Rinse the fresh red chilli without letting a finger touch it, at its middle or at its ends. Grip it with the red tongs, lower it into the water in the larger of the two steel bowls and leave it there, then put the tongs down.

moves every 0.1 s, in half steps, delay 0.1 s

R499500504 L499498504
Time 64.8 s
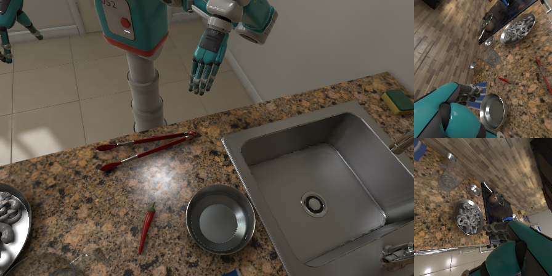C555 R427580351500600500460500409063t510492581i514569582m503570583r492570580l481569568e394551403 L511584343500600500541500591064t510508581i514431582m503430583r492430580l481431568e543582392

L490514505501494504500
L477540505500482513500
R499498504 L466560506499474516500
L460570506499472521500
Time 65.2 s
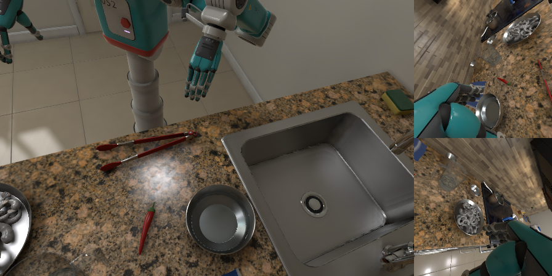C555 R427580351500600500459500409063t510492581i514569582m503570583r492570580l481569568e394551403 L508590343494600500532502595064t510508581i514431582m503430583r492430580l481431568e543584394

L458574507499470523500
L459574507499468521500
L459574507501470522500
L458574507501470523500
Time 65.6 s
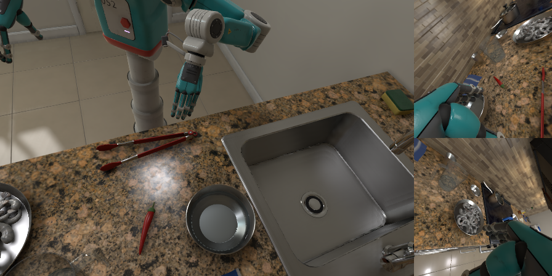C555 R427580351500600500460500409063t510492581i514569582m503570583r492570580l481569568e394551403 L499606344479598497509505599064t510508581i514431582m503430583r492430580l481431568e543592399

L458574505499468523500
L460574506499468521500
L462574506499470521500
L462574506499470521500e469552504
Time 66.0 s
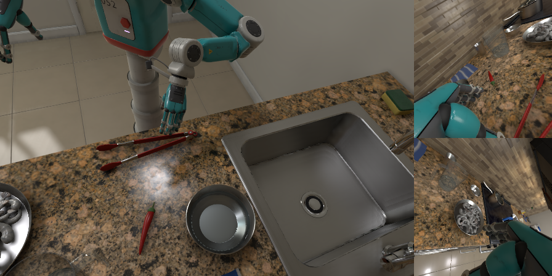C555 R427580351500600500460500409063t510492581i514569582m503570583r492570580l481569568e394551403 L489622345464593491485504599064t510508581i514431582m503430583r492430580l481431568e540598401

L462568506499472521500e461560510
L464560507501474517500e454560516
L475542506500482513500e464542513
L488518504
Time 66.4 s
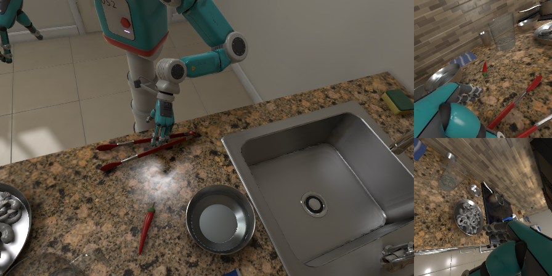C555 R427580351500600500460500409063t510492581i514569582m503570583r492570580l481569568e394551403 L481636345454587483465500594064t510508581i514431582m503430583r492430580l481431568e533610404

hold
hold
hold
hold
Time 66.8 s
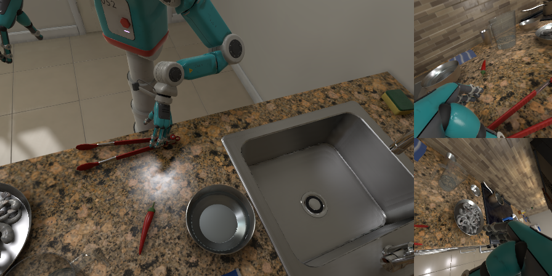C555 R427580351500600500460500409063t510492581i514569582m503570583r492570580l481569568e394551403 L481638345453586482464500593064t510508581i514431582m503430583r492430580l481431568e531612405

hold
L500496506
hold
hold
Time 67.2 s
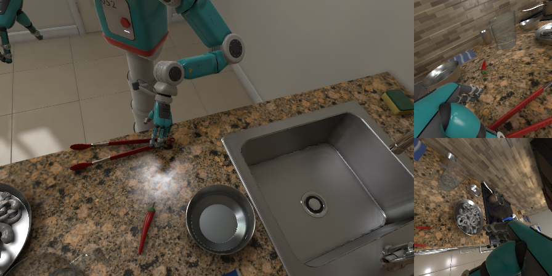C555 R427580351500600500460500409063t510492581i514569582m503570583r492570580l481569568e394551403 L481637346453587482464500593064t510508581i514431582m503430583r492430580l481431568e531612405

L495500503
L477502501500504500500
L459504497500506500500
L446504492500508500500
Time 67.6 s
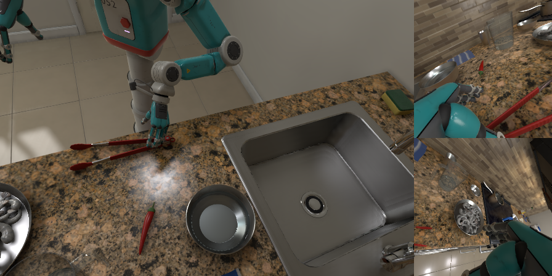C555 R427580351500600500460500409063t510492581i514569582m503570583r492570580l481569568e394551403 L478638345453587483466500594064t510508581i514431582m503430583r492430580l481431568e529613404

L442504491500510500500
L446504492500510500500
L455504495500508500500
L473502499
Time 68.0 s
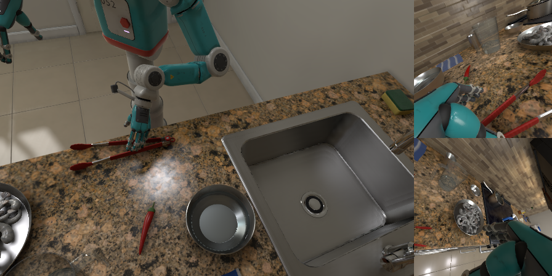C555 R427580351500600500460500409063t510492581i514569582m503570583r492570580l481569568e394551403 L466639343452587486472500596064t510508581i514431582m503430583r492430580l481431568e521619399

hold
hold
hold
hold
L501518503
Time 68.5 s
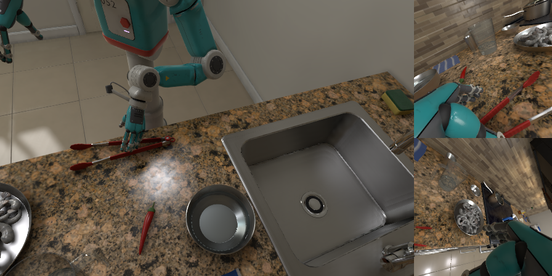C555 R427580351500600500460500409063t510492581i514569582m503570583r492570580l481569568e394551403 L464640343452587487473500596064t510508581i514431582m503430583r492430580l481431568e518620397

L501538503
L499544502
L499542502
L500534500
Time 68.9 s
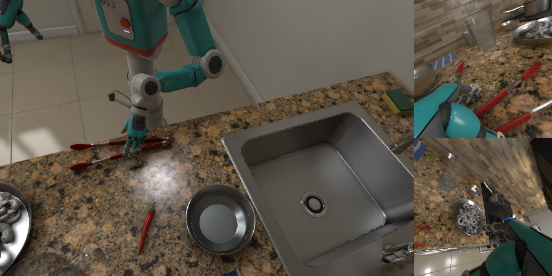C555 R427580351500600500460500409063t510492581i514569582m503570583r492570580l481569568e394551403 L464647343452587487473500596064t510508581i514431582m503430583r492430580l481431568e517621400

L501526503
L501514503
hold
hold
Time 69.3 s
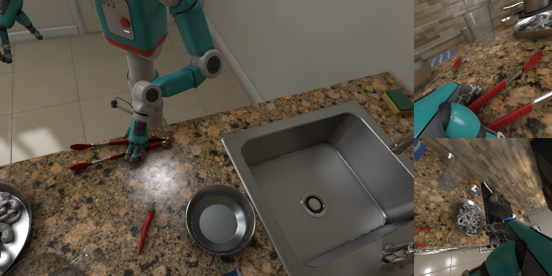C555 R427580351500600500460500409063t510492581i514569582m503570583r492570580l481569568e394551403 L464652343452587487473500596064t510508581i514431582m503430583r492430580l481431568e516622401

L499498504
hold
Lt500495501i500505501m500505500r500505500l500503502
hold
Lt500494500i500506500m500505500r500505500l500504502
Lt500495500i500504500m500505500r500505500l500504502
Lt500496500i500504500m500505500r500505500
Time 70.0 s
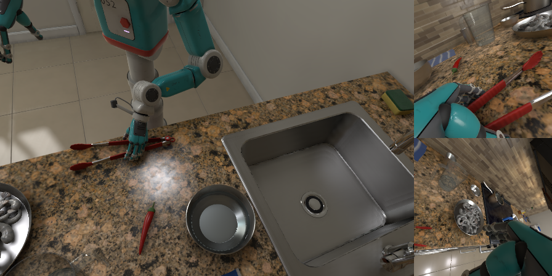C555 R427580351500600500460500409063t510492581i514569582m503570583r492570580l481569568e394551403 L464652343452587487473500596056t510502582i514437583m503436583r492435580l481435570e516622401

Lt500495500i500505500m500505500r500505500l500503501
Lt500495500m500505500r500505500l501504501
Lt500495500i500504500m500505500r500505500
Lt500495500i500504500m500505500r500505500l500508501
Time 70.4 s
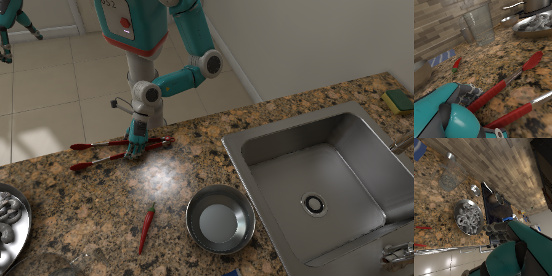C555 R427580351500600500460500409063t510492581i514569582m503570583r492570580l481569568e394551403 L464652343452587487473500596044t510496582i514442583m503442583r492442580l482440571e516622401

Lt500495500i500504500m500505500r500505500
Lt499500500i500499500m500501500r500505500
Lt500494500i500502500m500501500
Lt501488499i500505500m500502500r500501500
hold
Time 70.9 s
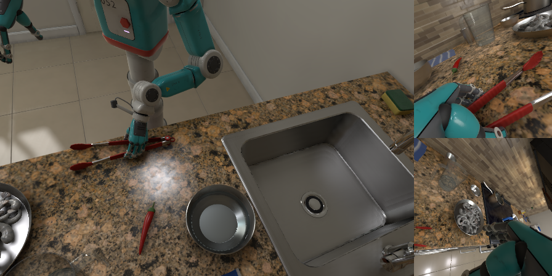C555 R427580351500600500460500409063t510492581i514569582m503570583r492570580l481569568e394551403 L464652343452587487473500596041t510495582i514443583m503444583r492446580l482447572e516622401

Li500505500m500504500l500501500
Lt500491499i500507499m500506499r500503500l500503500
Li500508499m500506499l500504500
Lt499492499i500508499m500506499r500501500
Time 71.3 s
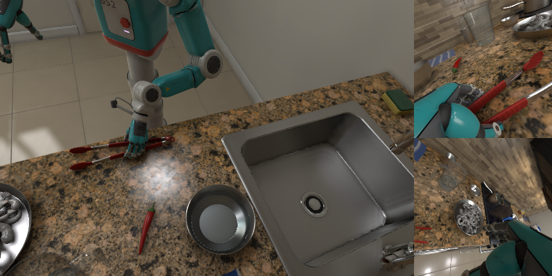C555 R427580351500600500460500409063t510492581i514569582m503570583r492570580l481569568e394551403 L464652343452587487473500596033t511489582i514445583m503446583r492447580l482448572e516622401

Lt500491498m500505499r500502500l500503500
Lt500490498i500506499m500505499l500503500
hold
L499488502
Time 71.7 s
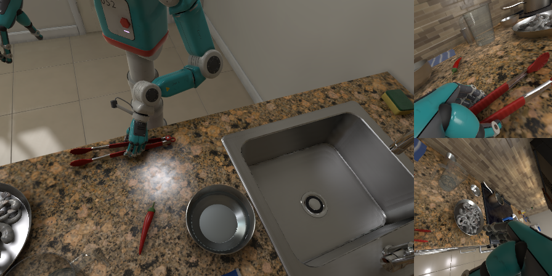C555 R427580351500600500460500409063t510492581i514569582m503570583r492570580l481569568e394551403 L464652343452587487473500596026t510486582i514450582m503450582r492449580l481452572e516622401

L499468502i500505500m500504500r500502500l501502500
L499450502t500493499e509490480
L499436502l500502500
L506428500499494497500r500501500
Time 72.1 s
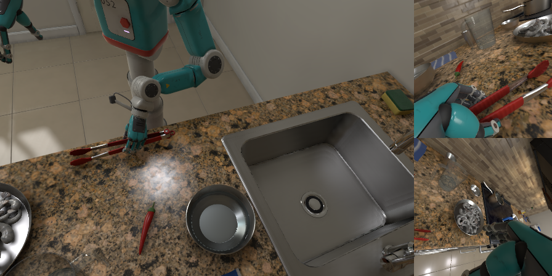C555 R427580351500600500460500409063t510492581i514569582m503570583r492570580l481569568e394551403 L464646342452587487473500596024t510485582i514451583m502452583r492451580l482454572e518621399

L516430491501486496500
L525444483501476496500i500503499r500501500
L533464477502470494500r500501500
L538476475502466494500r500501500l500501500
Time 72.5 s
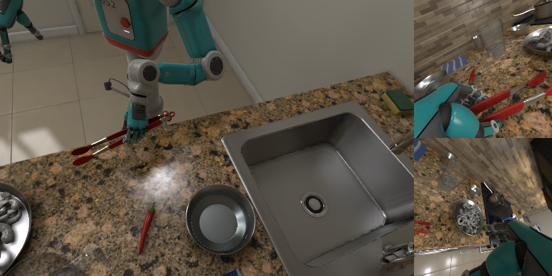C555 R427580351500600500460500409063t510492581i514569582m503570583r492570580l481569568e394551403 L467633340455588482463500593024t510485582i514452583m502452583r492452580l482455572e517619394

L539480473500464494500t501493499r500501500
L536482474501464492500
L536482474503464492500
L537482472503466492500e487488468
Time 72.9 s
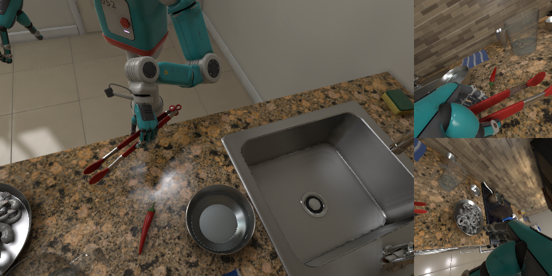C555 R427580351500600500460500409063t510492581i514569582m503570583r492570580l481569568e394551403 L476628333466590473440501580024t510485582i514452582m502452583r492453580l482456572e514619390

L537482472503466492500
L539480473503464492500
L538480475500464494500
L536482474501466492500
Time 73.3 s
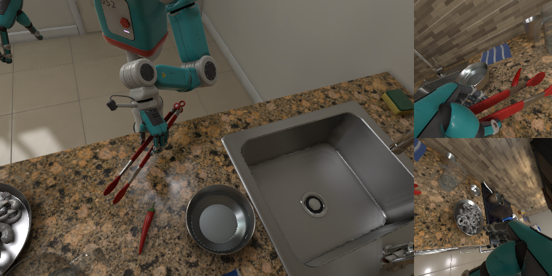C555 R427580351500600500460500409063t510492581i514569582m503570583r492570580l481569568e394551403 L484625326479592468422503562024t510485582i514452582m502452583r492453580l482456572e511616384

L537482472503466492500
L530496479502472494500
L516526489499482496500
L507534498
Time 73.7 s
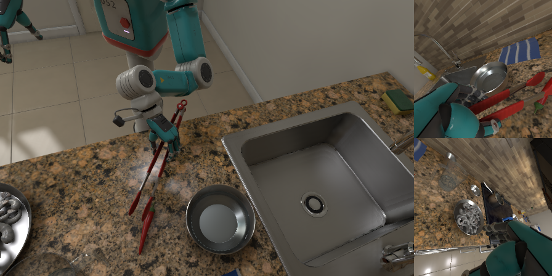C555 R427580351500600500460500409063t510492581i514569582m503570583r492570580l481569568e394551403 L492623320491594466409507541024t510485582i514451582m502452583r492453580l482456572e508614379

L501518503
hold
hold
L499496504
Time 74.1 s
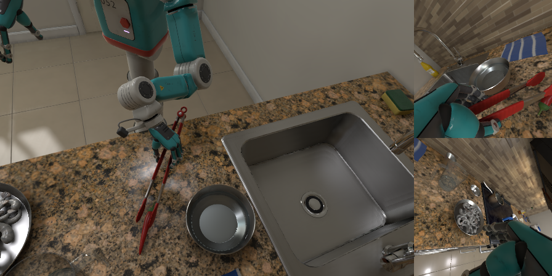C555 R427580351500600500460500409063t510492581i514569582m503570583r492570580l481569568e394551403 L493628319494594465408508538024t510485582i514451582m502452583r492453580l482456572e508615380

L494500506501492503500
L485506508502480507500
L480514510503476509500
L482524509503478509500
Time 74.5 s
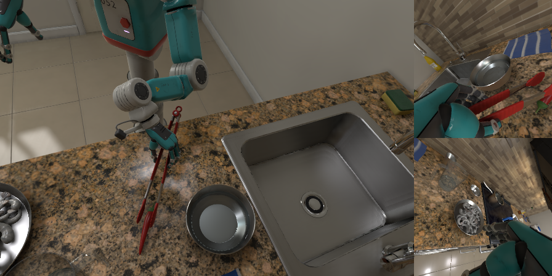C555 R427580351500600500460500409063t510492581i514569582m503570583r492570580l481569568e394551403 L491629320494594466405504530024t510485582i514451582m502452583r492453580l482456572e505615379

L489530507502484507500
L494532504
L499524504
hold
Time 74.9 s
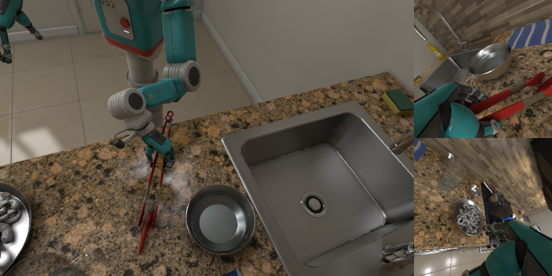C555 R427580351500600500460500409063t510492581i514569582m503570583r492570580l481569568e394551403 L489636320493594466402500521024t510485582i514451582m502452583r492453580l482456572e501617380

hold
hold
Lt500488496i499505499m501504498r500502499
Lt501485496i499507499m501505498
Lt501484495i500509499m501507498l500501500
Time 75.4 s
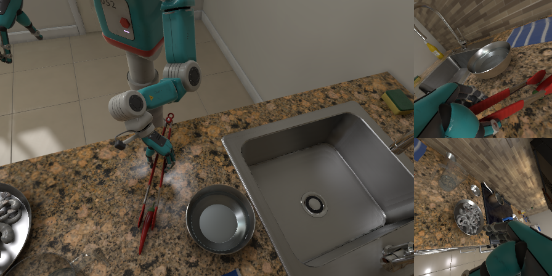C555 R427580351500600500460500409063t510492581i514569582m503570583r492570580l481569568e394551403 L489636320493594466402500521023t510485582i514452582m503452583r492454580l482456572e501617380

Lt501487496
Lt500488496i500509498m500507498r500501500l500502500
hold
Lt500487496
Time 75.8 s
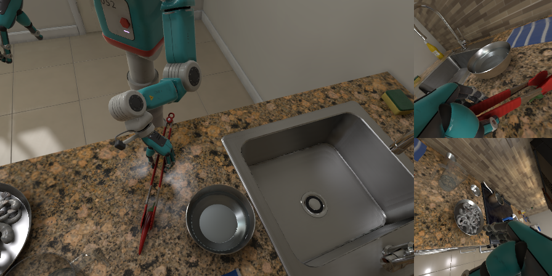C555 R427580351500600500460500409063t510492581i514569582m503570583r492570580l481569568e394551403 L489636320493594466402500521018t510482581i514453583m503454582r492455580l482457572e501617380

hold
hold
L501482504
L501464504
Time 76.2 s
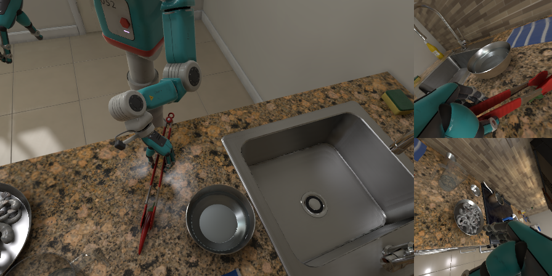C555 R427580351500600500460500409063t510492581i514569582m503570583r492570580l481569568e394551403 L489636320493594466402500521018t510482582i513454582m503454582r492455580l482458572e501617380

L499452504e503484480
L499450504
L499468504
L499488504
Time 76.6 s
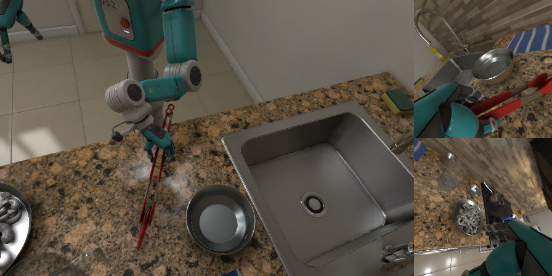C555 R427580351500600500460500409063t510492581i514569582m503570583r492570580l481569568e394551403 L490628320493594466402500521018t510482582i513454582m503454582r492455580l482458572e501615377

hold
hold
L516482503500502500500
L535466501501506498500e508496496
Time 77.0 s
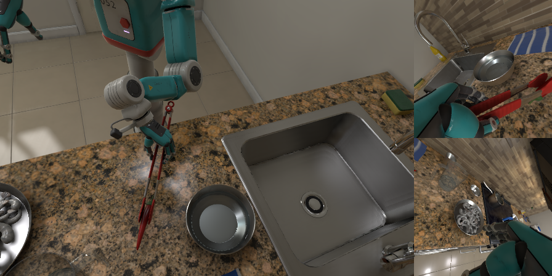C555 R427580351500600500460500409063t510492581i514569582m503570583r492570580l481569568e394551403 L490627320493594466402500521018t510482582i513454582m503454582r492455580l482458572e501614377

L550456502503508499500e503498499
L558452503503508499500e503496499
L573458502503510499500e522490497
L586470502505512497500
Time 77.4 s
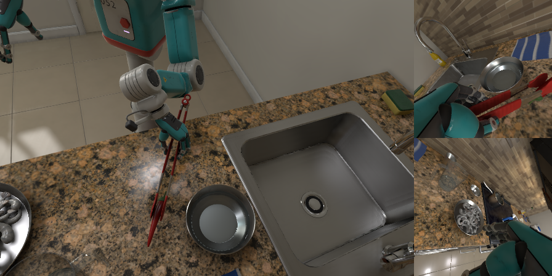C555 R427580351500600500460500409063t510492581i514569582m503570583r492570580l481569568e394550403 L500618320492595469403500526018t510482582i513454582m503455582r492455580l482458572e503614377

L595478500505514497500
L597482501505514497500
L597486501505514497500
L595490500505514497500
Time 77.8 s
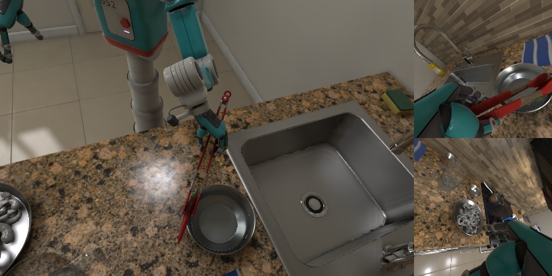C555 R427580351500600500460500409063t510492581i514569582m503570583r492570580l481569568e394551403 L520613319490596473407500536018t510482582i513454582m503455582r492455580l482458572e514611379

L580506502505512497500t502486495r500501500
L563526502503508499500
L535544503
L509552505
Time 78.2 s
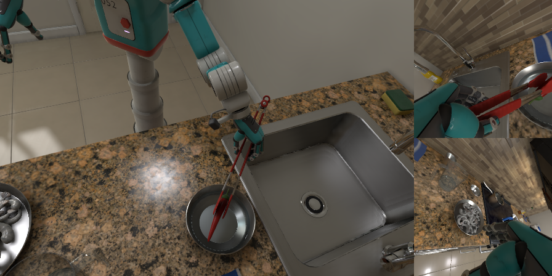C555 R427580351500600500460500409063t510492581i514569582m503570583r492570580l481569568e394551403 L537615319489597478410500544018t510482581i513454582m503455582r492456580l482458572e522608382

L499548504
L497538503
L497520503
hold
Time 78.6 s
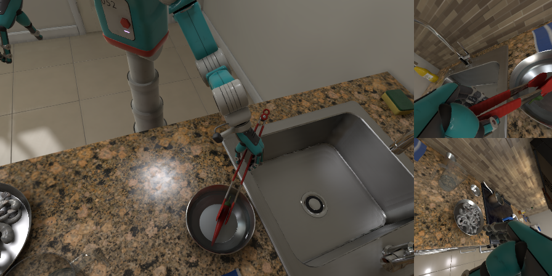C555 R427580351500600500460500409063t510492581i514569582m503570583r492570580l481569568e394551403 L539626319489597478410500544018t511482581i513454582m503455582r492456580l482458572e521612385

hold
hold
Lt500504500i500501500m500501500
Lt499507500i500501500m500501500
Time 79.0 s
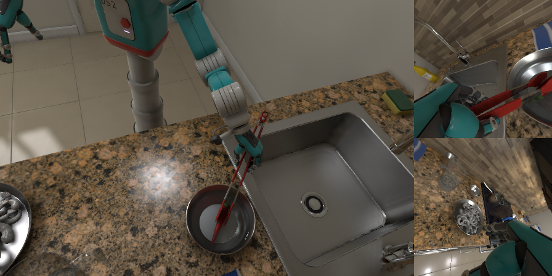C555 R427580351500600500460500409063t510492581i514569582m503570583r492570580l481569568e394551403 L539627319489597478410500544018t511482581i513454582m503455582r492456580l482458572e520612385

Lt499508500i500501500m500501500
Lt500501499i500501500m500501500
Lt501494499i500501500r500499500
Lt501491499i500500499m500500499
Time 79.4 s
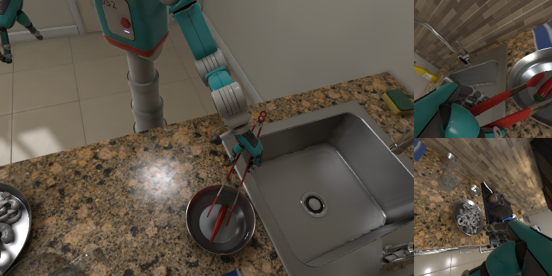C555 R427580351500600500460500409063t510492581i514569582m503570583r492570580l481569568e394551403 L539627319489597478410500544032t510495582i513453583m503453583r492456580l482458572e520612385

hold
hold
Lt500494499i500503499m500502499
Lm500503499
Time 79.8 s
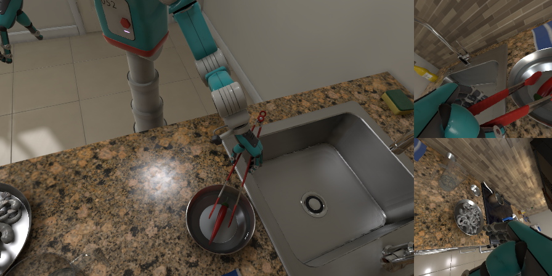C555 R427580351500600500460500409063t510492581i514569582m503570583r492570580l481569568e394551403 L539627319489597478410500544032t511492581i513450582m503452582r492454580l482458572e520612385

hold
hold
L499472504i500502500
L498446506500502500500
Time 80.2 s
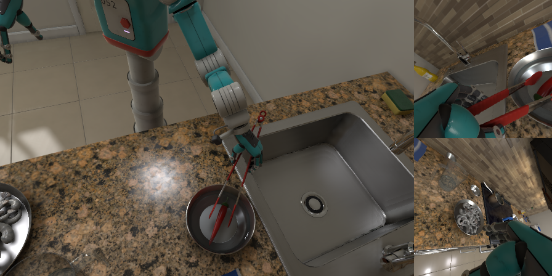C555 R427580351500600500460500409063t510492581i514569582m503570583r492570580l481569568e394551403 L539627319489597478410500544031t511492581i513451582m503452582r492454580l482458572e520612385

L489432507500504500500
L475434513497508501500e510480484
L446466524496518505500
L419504534493528508500
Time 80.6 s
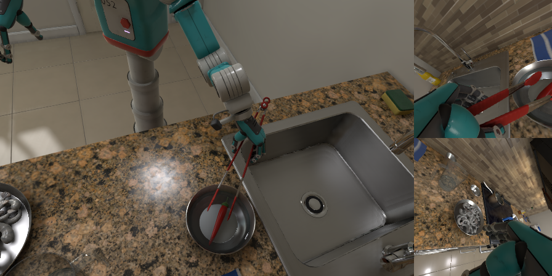C555 R427580351500600500460500409063t510492581i514569582m503570583r492570580l481569568e394551403 L536614319488597477412500547031t511492581i513451582m503452582r492454580l482458572e522608382

L405524538492532510500
L402530539492532510500
L403532537492534510500
L403532537492534510500
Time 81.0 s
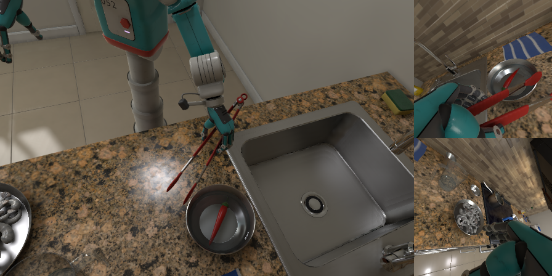C555 R427580351500600500459500409063t510492581i514569582m503570583r492570580l481569568e394551403 L517618327477594477424498565031t511492581i513451582m503452582r492454580l482458572e517617389

L403532537493534508500
L405532538493532508500e477522543
L405532538492532510500e480518542
L403530537492532510500
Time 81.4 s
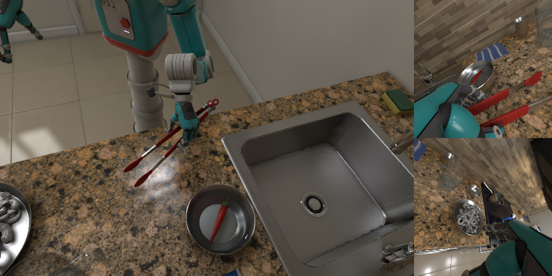C555 R427580351500600500460500409063t510492581i514569582m503570583r492570580l481569568e394551403 L496625334466592479443498582031t511492581i513451582m503452582r492454580l482458572e512623399

L406530536490532509500
L413534534493530508500
L441546524496522507500
L472560514497512503500
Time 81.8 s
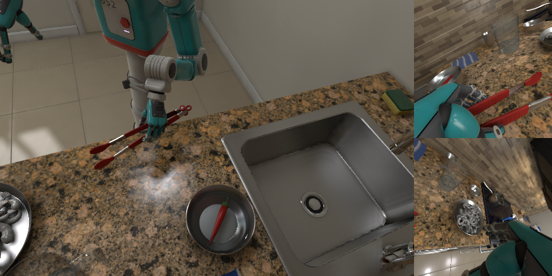C555 R427580351500600500460500409063t510492581i514569582m503570583r492570580l481569568e394551403 L476632342455588483463499593031t511492581i513451582m503452582r492454580l482458572e506626408

L495560509
L504552506
L505540504
L505530504
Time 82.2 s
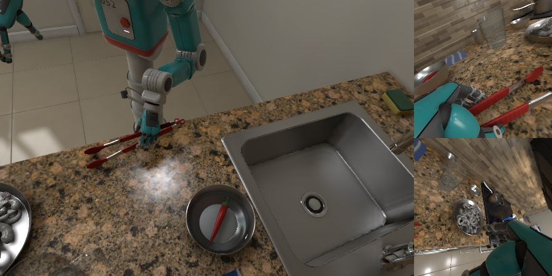C555 R427580351500600500460500409063t510492581i514569582m503570583r492570580l481569568e394551403 L473645343453587484468500595031t510492581i513451582m503452582r492454580l481458572e506627414

L504526506
L504524506
L503514503
hold
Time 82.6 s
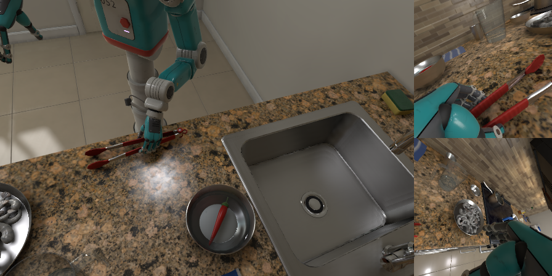C555 R427580351500600500460500409063t510492581i514569582m503570583r492570580l481569568e394551403 L474651344453587484468500595030t511492581i513451582m503453582r492454580l481457572e506627416

hold
hold
Lt500497500i500501500m500501500
L499496502t501500500i500500501m500500501l499500500
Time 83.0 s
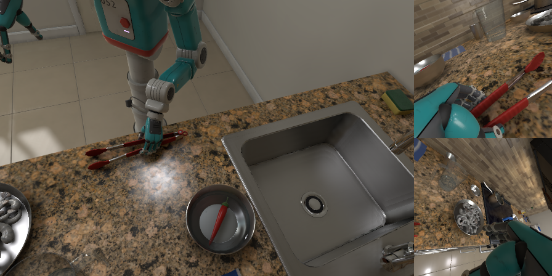C555 R427580351500600500460500409063t510492581i514569582m503570583r492570580l481569568e394551403 L474652344453587484468500595030t511492581i513451582m503453582r492454580l481457572e506627416

L499494502t500502500i500498500m500498500r500498500l500498500
Lt500504500i500496500m500496500r500495500l500496500
Lt499509500i500489500m500487500r500486500l501488500
Lt499515499i500479498m500477499r500475499l502473492
